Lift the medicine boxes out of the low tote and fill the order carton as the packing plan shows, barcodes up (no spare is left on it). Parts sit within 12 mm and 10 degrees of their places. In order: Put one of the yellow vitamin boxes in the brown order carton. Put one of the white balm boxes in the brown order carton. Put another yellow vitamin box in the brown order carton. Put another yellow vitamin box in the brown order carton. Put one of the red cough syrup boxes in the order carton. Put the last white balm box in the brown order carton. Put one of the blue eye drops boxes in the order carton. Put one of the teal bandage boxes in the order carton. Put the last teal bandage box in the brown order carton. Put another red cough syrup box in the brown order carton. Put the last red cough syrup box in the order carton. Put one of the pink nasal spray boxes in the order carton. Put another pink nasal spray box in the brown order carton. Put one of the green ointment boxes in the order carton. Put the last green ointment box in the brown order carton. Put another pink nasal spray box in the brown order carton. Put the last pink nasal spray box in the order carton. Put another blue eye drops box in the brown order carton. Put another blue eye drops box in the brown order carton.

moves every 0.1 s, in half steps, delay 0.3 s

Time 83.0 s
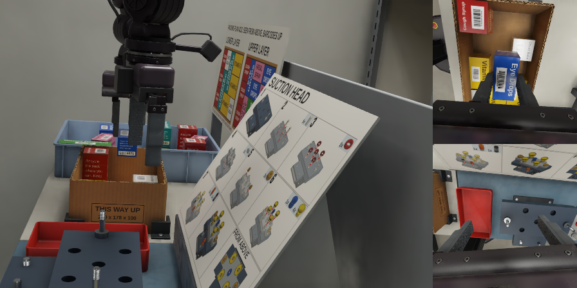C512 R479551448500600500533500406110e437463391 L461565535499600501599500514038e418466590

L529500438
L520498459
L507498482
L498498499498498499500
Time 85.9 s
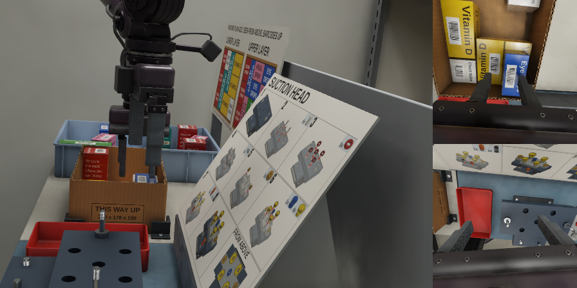C512 R479551448500600500533500406110e437463392 L466578510500600501599499514044e426476565

L506526502
L515506505
L515498505
L510498503
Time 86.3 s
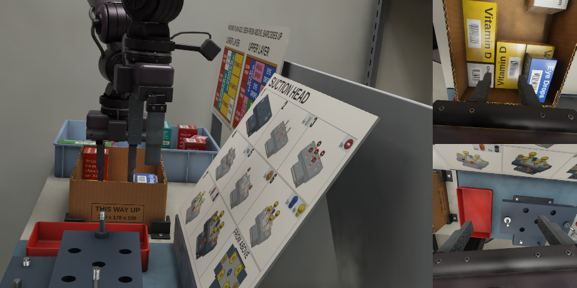C512 R479550448500600500533500406110e437463392 L459582509500600501599500514044e426478566

L506498502
L503498503
hold
L499498502
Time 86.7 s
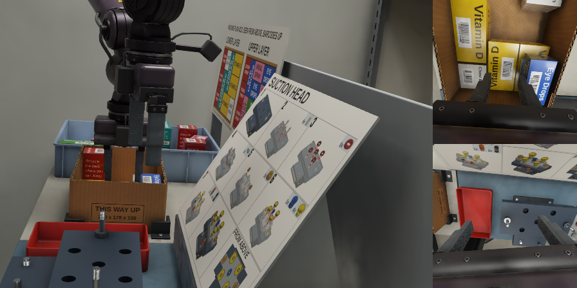C512 R479551448500600500533500406110e437463392 L463583510500600501599500514044e426479564

hold
hold
L496486502
L494470500498498499500
L494462500
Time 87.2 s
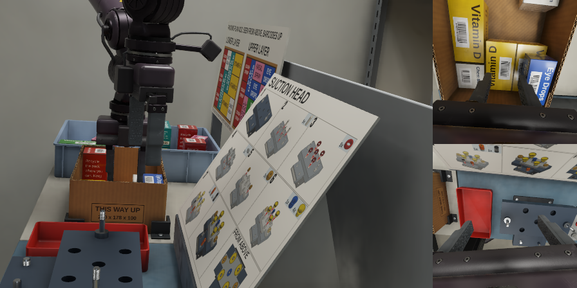C512 R479551448500600500533500406110e437463392 L464583510500600501599500514044e426479564

L493460505499500502520
L489458528
L484460555500496500500
L479474582500494500500e483474572
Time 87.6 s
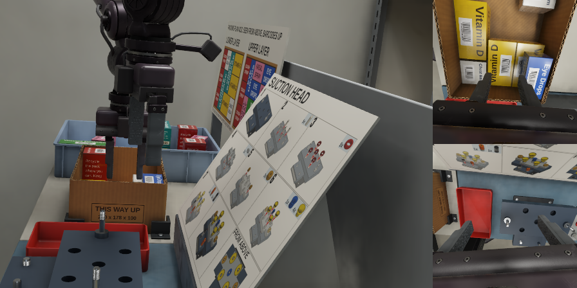C512 R479551448500600500533500406110e437463392 L463578510501600500599499515044e426476566

L473488598500494500500
L471496604500494500500
L473500606500494500500
L474500604500496500500
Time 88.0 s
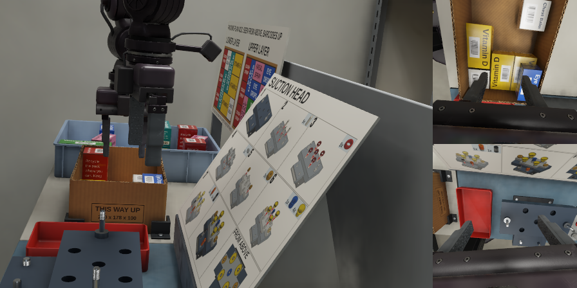C512 R479551448500600500533500406110e437463392 L461570521500600500599500517064e423470578

L472500603500496500500e453490567
L471500604502494501500e450484565
L472500603499494502500e446490559
L473500606500494500500e441492557
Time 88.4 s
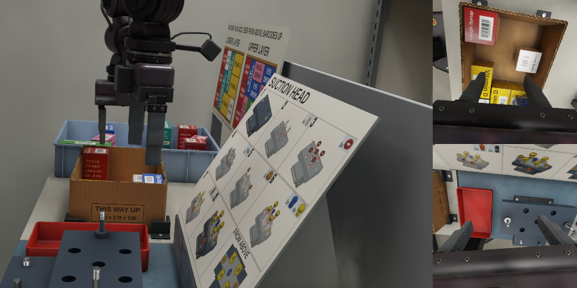C512 R479551448500600500533500406110e437464392 L454570547501600500598499522064e411467602

Re506504505 L471502604500494500500e441494550
L472498603500494500500
L474500604502494501500
L471502604502494501500
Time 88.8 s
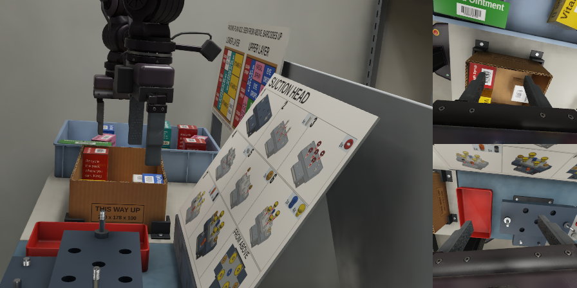C512 R479551448500600500533500406110e436464391 L450570568500600500597500526064e401465612

L471500604500494500500
L474500604500494500500e447496525
L474498604e456494518
L472498603500496500500
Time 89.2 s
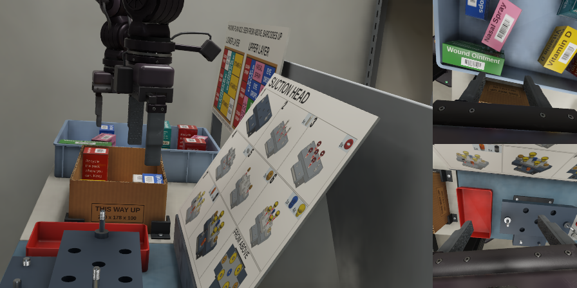C512 R479551448500600500533500406110e437464391 L444570591500600500595500530064e387465622

L472500603500494500500e459514515
L472500603502494501500e467516511
L472500603503494500500e476510506
L473500598501494498500e483504504
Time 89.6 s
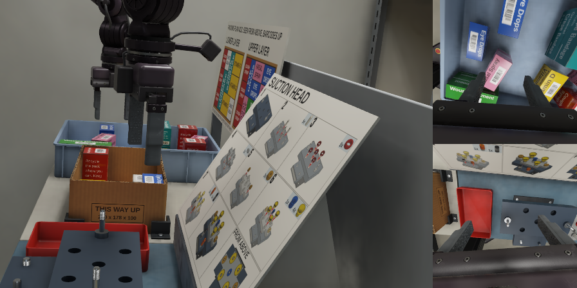C512 R479550449500600500533500406110e437464391 L439570614500600499594500533064e375464627

L477500591500494500500
L481500571
L487498546500498500500e499516502
L492498522e500514500
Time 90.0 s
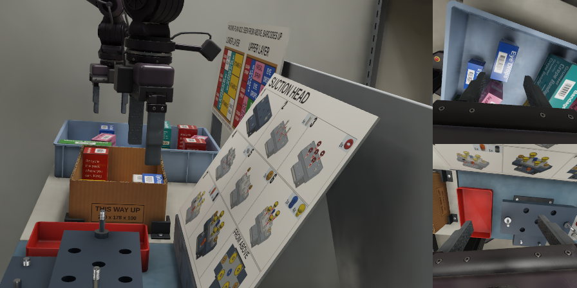C512 R479550449500600500533500406110e437463392 L433571637500600500593500538064e367466629

hold
L500496497503498500500
hold
hold
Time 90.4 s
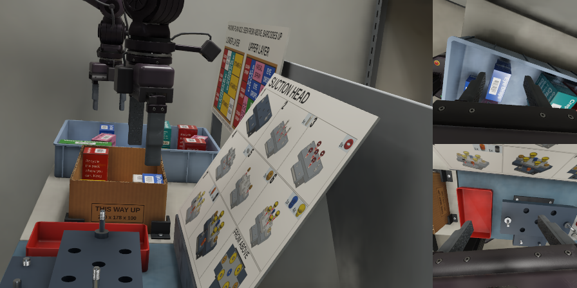C512 R479551449500600500533500406110e437464391 L430571648500600499592500540064e366469629

hold
hold
hold
L500498497
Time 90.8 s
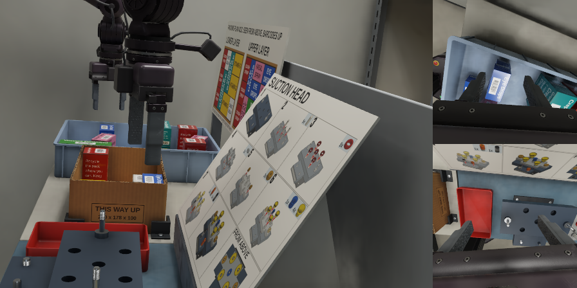C512 R479550449500600500533500406110e437464391 L430571648500600500592500540064e366468629

hold
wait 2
B501502495
B503510482
L498498499 B507520464
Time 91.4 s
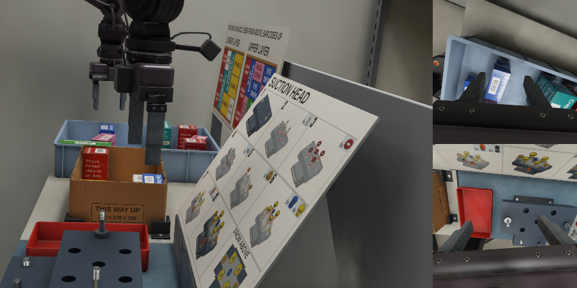C512 R479550449500600500533500406110e437464391 L431571648500600500592500540064e366468629

B510527449
B512531443
B511531444
B510527451
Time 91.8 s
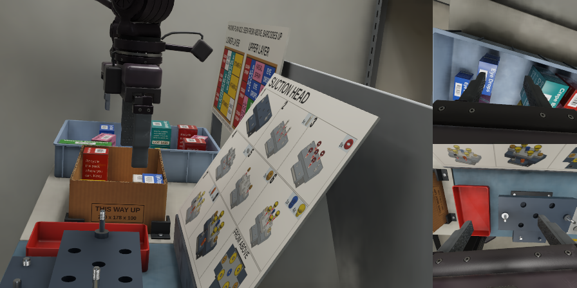C512 R475551444500600500526500403110e430464392 L442570647500600500594500533064e374468633

B507518464
B503508483
hold
hold
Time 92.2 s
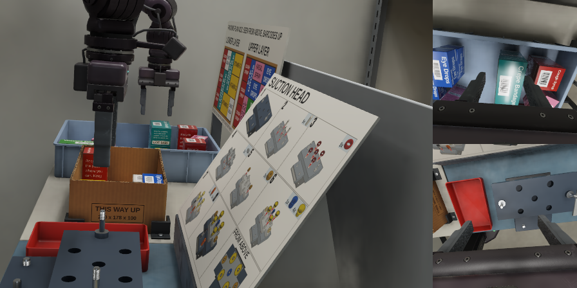C512 R465550441500600500509500400110e410464395 L468572646500600500599500516064e401468643

hold
hold
hold
hold
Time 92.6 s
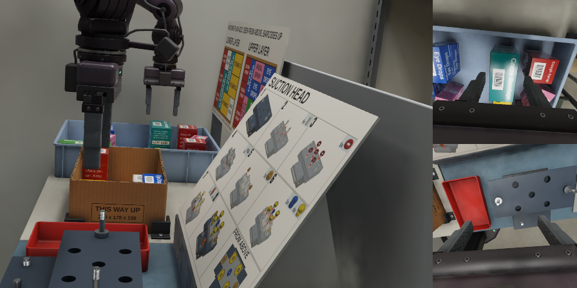C512 R465550439500600500508500400110e409464394 L468570644500600500599500516064e401468643

hold
hold
L494508499
L490520502
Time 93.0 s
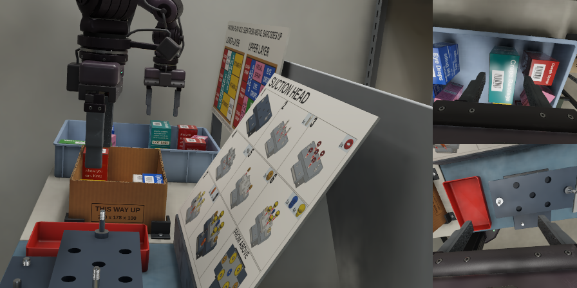C512 R465550440500600500508500400110e409464395 L469571645500600500599500516064e401468643

L493528501
L497532501
L498526499
L496516498
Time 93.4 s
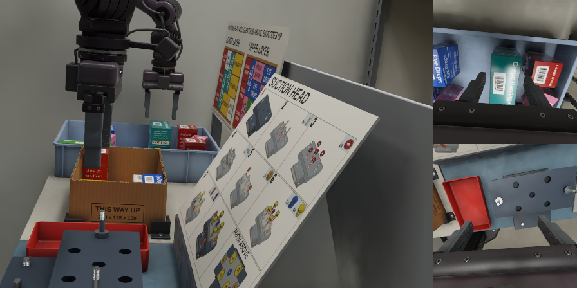C512 R465550439500600500508500400110e409464395 L467574645500600500599500516064e401469643

L498506499
hold
hold
L498498499500500500482
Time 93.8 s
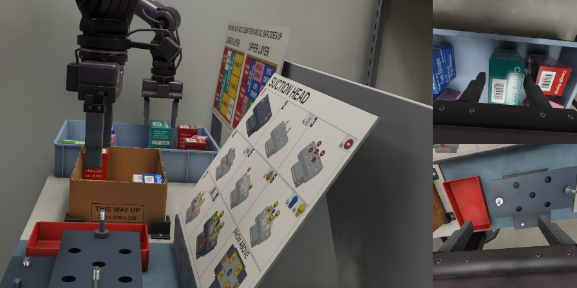C512 R465550439500600500508500400110e409464395 L467579645500600500599500516064e403472642

hold
hold
hold
hold
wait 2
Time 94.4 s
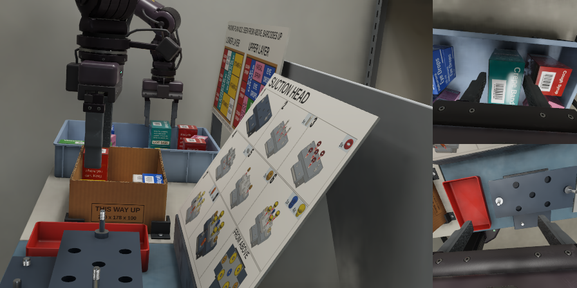C512 R465550439500600500508500400110e409464395 L468580645500600500599500516055e403472642

hold
L498484499
L498464499
L496444498
L495434496500502500500
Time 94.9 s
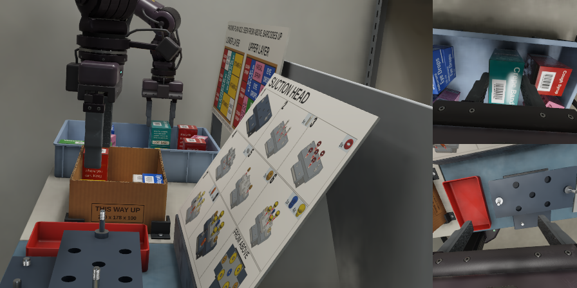C512 R465550439500600500508500400110e409464395 L467579645500600500599500516052e403472642

L495440478500514500500
L493454454500526500500
L490474433500534500500e501484498
L488488423500536500500
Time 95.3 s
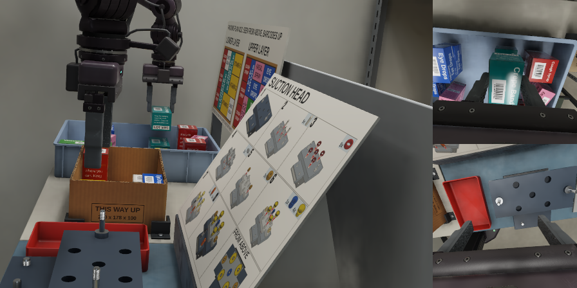C512 R465550439500600500508500400110e409464395 L467567644500600500599500514052e399468644

L487496418500536500500
L488500416499536502500
L487500418499536502500
L487500418500536500500
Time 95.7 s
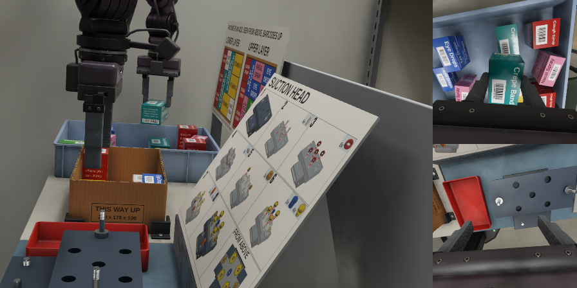C512 R465550439500600500508500400110e409464395 L465562627500600500599500484052e398465644

L487502418500536500500
L487502418500536500500e536490480
L487500418498536499500
L488500419498536499500
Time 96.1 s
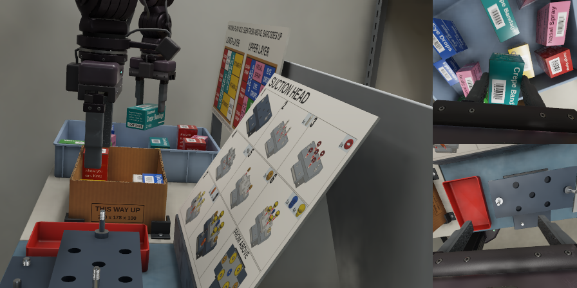C512 R465550439500600500508500400110e409464395 L463563611500600501592500460052e401465642

L487502418500536500500
L487500418500536500500
L487500418499536502500
L488500421499536502500e550492457
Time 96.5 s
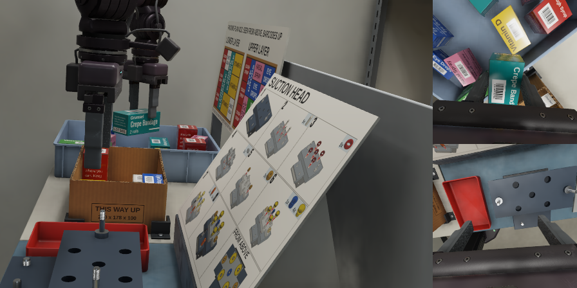C512 R465550439500600500508500400110e409464395 L460564590500600500575500434052e411463637

L488500421498536499500
L488500419498536499500
L486502420500536500500
L486500420500536500500
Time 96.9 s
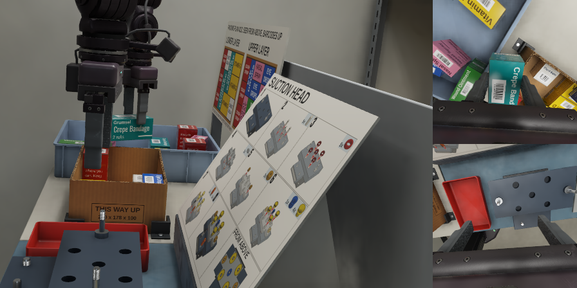C512 R465551439500600500508500400110e409464395 L458564574500600500556500417052e419462630

L487500422500534500500
L489500428500532500500e539496439
L491500445498526499500
L492498465498516499500
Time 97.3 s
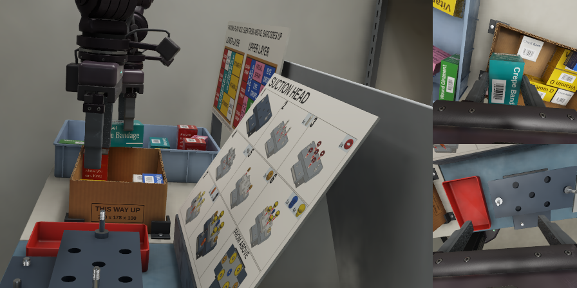C512 R465550439500600500508500400110e409464395 L455564556500600500531500405052e429463619

L494498484500508500500
L498500499500502500500
hold
hold
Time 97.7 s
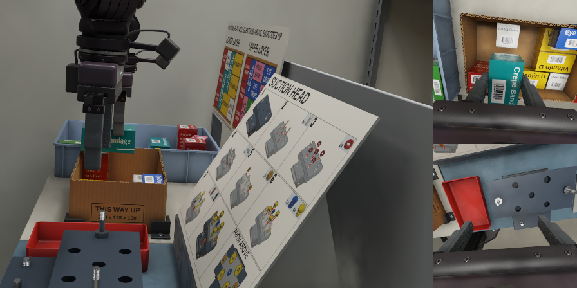C512 R465551439500600500508500400110e409464395 L454564545500600500515500401052e435462609

L497498501
hold
hold
L496498503
hold
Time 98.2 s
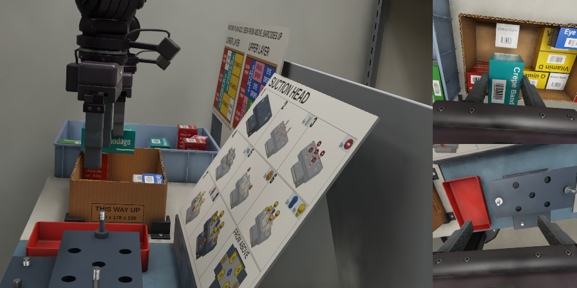C512 R465550439500600500508500400110e409464395 L454565545500600500515500401052e435462608

L498498504
hold
hold
L496510503
L494522504
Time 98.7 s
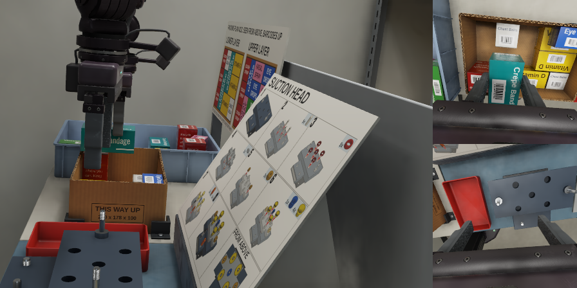C512 R465551439500600500508500400110e409464395 L454565545500600500515500401052e435462609

L494536504
L496546503
L498550504
L497550501
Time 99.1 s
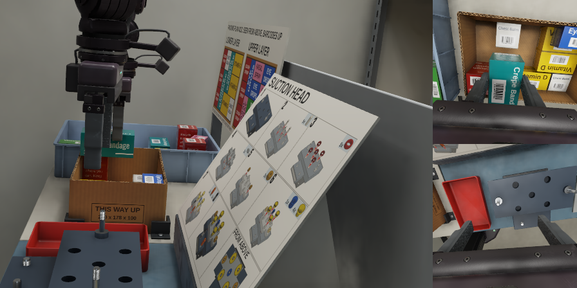C512 R465551439500600500508500400110e409464395 L453569545500600500515500401052e436465608

L497550501
L496550503
L498548504e505524485
L499544502
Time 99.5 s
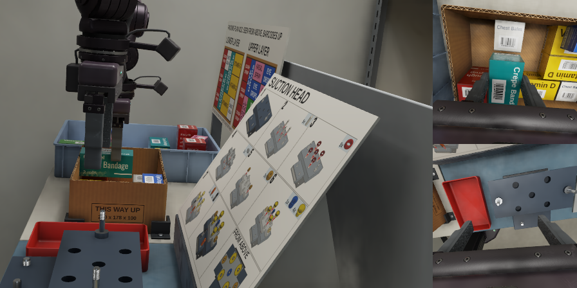C512 R465551439500600500508500400110e409464395 L453580545500600500515500401052e437470607

L498534499
L497522501
hold
hold
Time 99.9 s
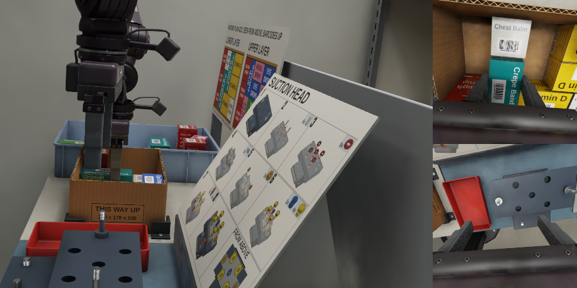C512 R465551439500600500508500400110e409464395 L453591545500600500515500401052e438477603

L499500502
hold
L499500502500500500514
L499500502500500500507
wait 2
L497496501
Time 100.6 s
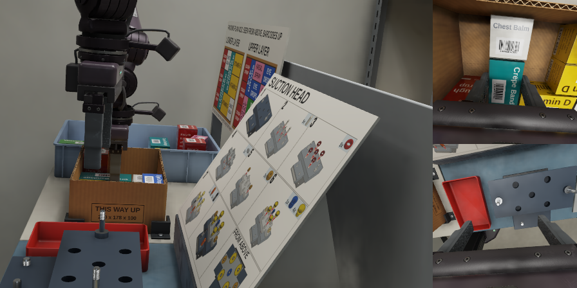C512 R465550439500600500508500400110e409464395 L453592545500600500515500401052e438478603

L497478501
L497454501
L496430503
L497418505500498500505
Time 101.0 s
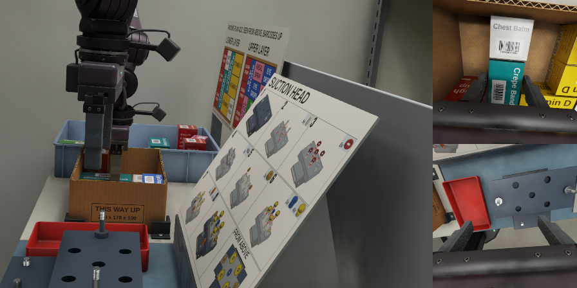C512 R465551439500600500508500400110e409464395 L453592545500600500515500401059e438478603

L500430522500486500500
L505452545500474500500
L508472566500466500500e471480546
R498498504e505500503 L509486578500464500500
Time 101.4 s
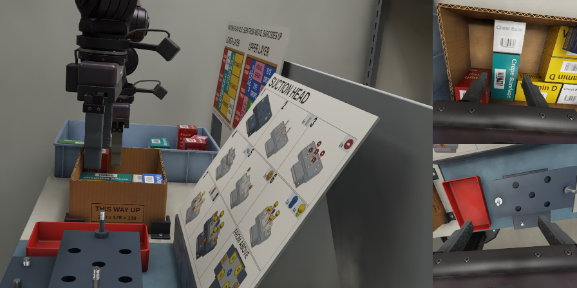C512 R465551439500600500508500400110e409464395 L453578545500600500515500401059e437470607

L510492580500464500500
L510496580500464500500
L507502581500464500500
L510500580500464500500
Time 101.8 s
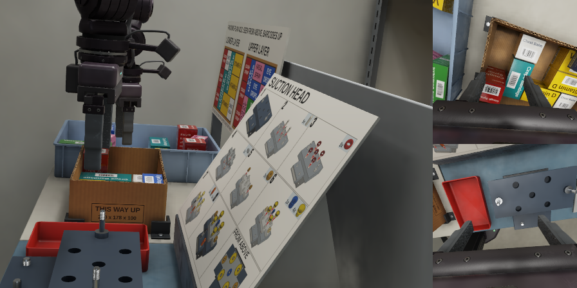C512 R465551439500600500508500400110e409464395 L455571558500600500538500408064e430465618

L510498580500464500500
L510498580500464500500
L510498580500464500500
L512498581500464500500
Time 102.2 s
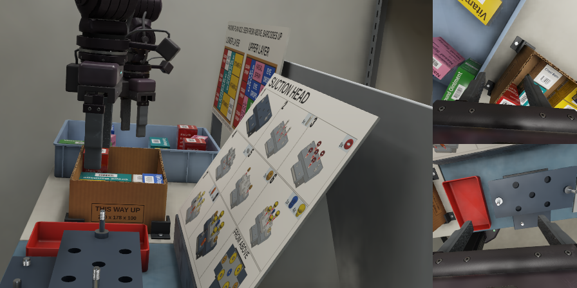C512 R465551439500600500508500400110e409464395 L458571576500600500563500422064e420465629

L511498579500464500500
L511498579500464500500
L510498580503464499500e478496514
L510498580503464499500
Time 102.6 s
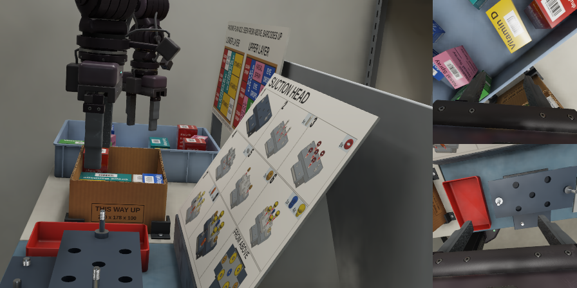C512 R465550439500600500508500400110e409464395 L461570596500600500584500446064e409467638

L511498579500464500500
L509498578500464500500
L511498579500464500500
L511502579500466500500
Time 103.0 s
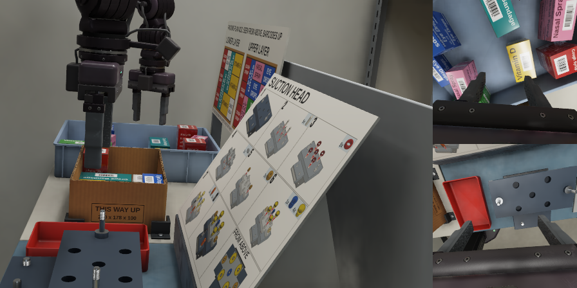C512 R465550439500600500508500400110e409464395 L464570612500600500595500468064e404466641

L510510576501466498500
L508516566501468498500
L505518545500476500500
L502520523500484500500
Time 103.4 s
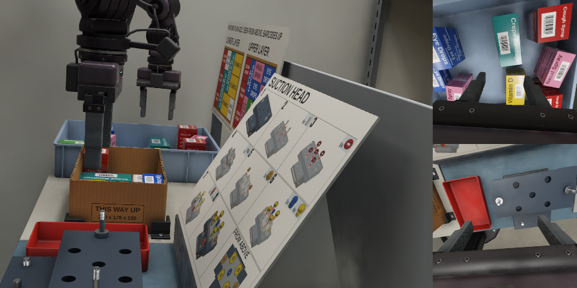C512 R465550439500600500508500400110e409464395 L467570629500600500600500495064e401468643

L501512507501492498500
hold
hold
hold
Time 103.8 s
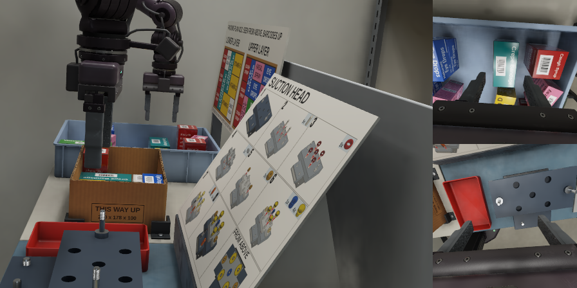C512 R465550439500600500508500400110e409464395 L468576640500600499599500515064e402471642

L496506498
L497520496
L497544496e526512488
L498562499
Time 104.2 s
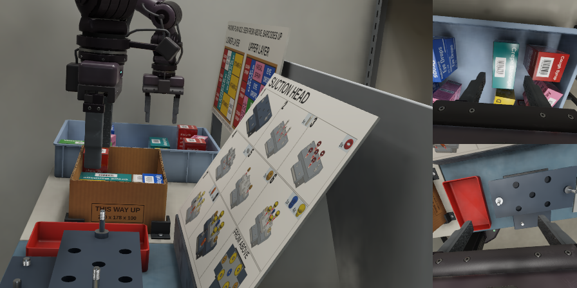C512 R465550439500600500508500400110e409464395 L468576640500600500599500515064e402471642

L498556499
L498538499
L498516499
hold
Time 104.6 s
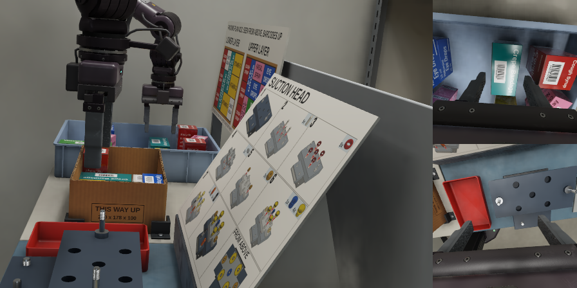C512 R465550439500600500508500400110e409463395 L468585640500600500599500515064e406473640

hold
L498498499502500501483
L498498499
L498498499500500500500
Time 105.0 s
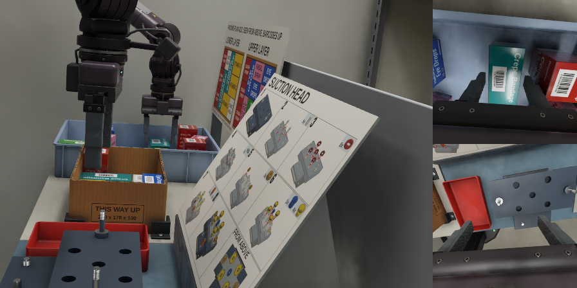C512 R465550439500600500508500400110e409463395 L468590640500600500599500515064e407476639

hold
hold
hold
hold
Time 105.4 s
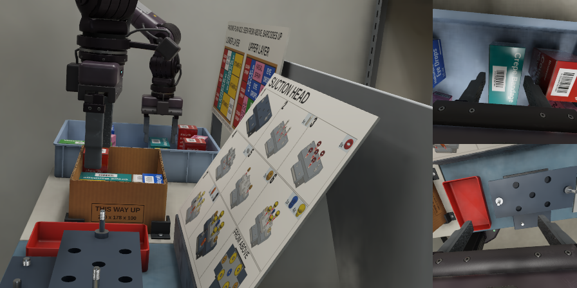C512 R465550439500600500508500400110e409463395 L468590640500600500599500515064e408476639

hold
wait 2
L496480498
L496458498
L498432499
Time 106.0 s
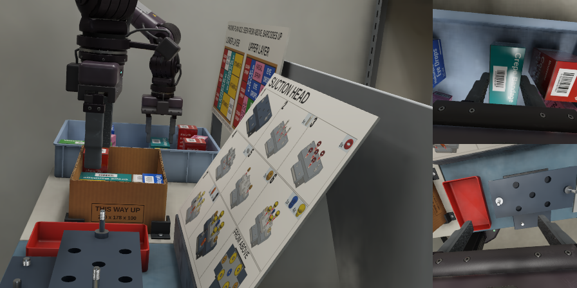C512 R465550439500600500508500400110e409463395 L468590640500600500599500515052e407476639

L497416501
L498410499
L498414495499502502500
L497432474499514502500
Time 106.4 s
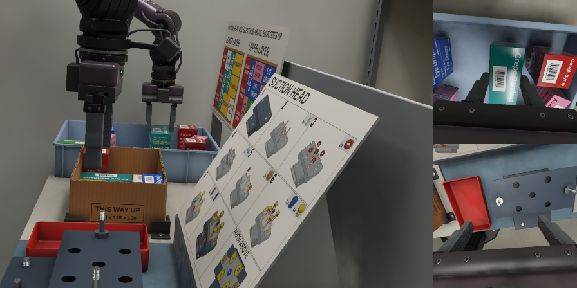C512 R465550439500600500508500400110e409463395 L468579640500600500599500515052e404472641

L498452450500526500500e501480498
L497472429500532500500e512484493
L494488417500534500500e521488488
L495496411500536500500
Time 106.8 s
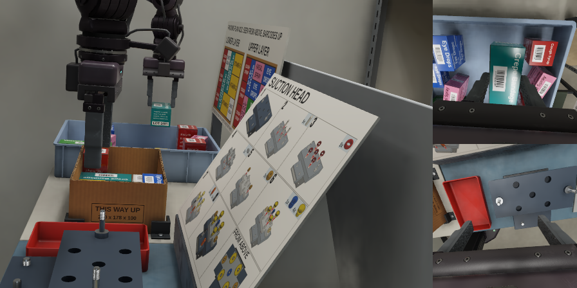C512 R465550439500600500508500400110e409463395 L468563636500600500600500508052e399467643

L495500411500536500500
L496502413500536500500
L496502411500536500500
L495500411499536502500
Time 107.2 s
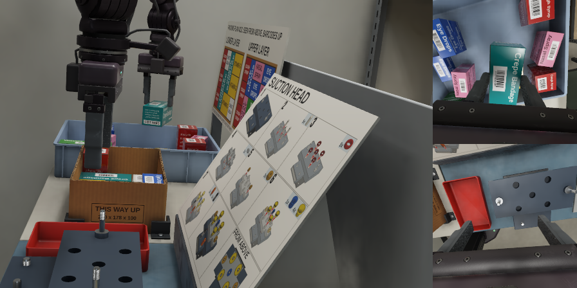C512 R465550439500600500508500400110e409464395 L468560618500600500598500481052e402464642

L494500412499536502500
L496500413498536499500e546490465
L496500411498536499500e548492461
L496500411500536500500e550498457
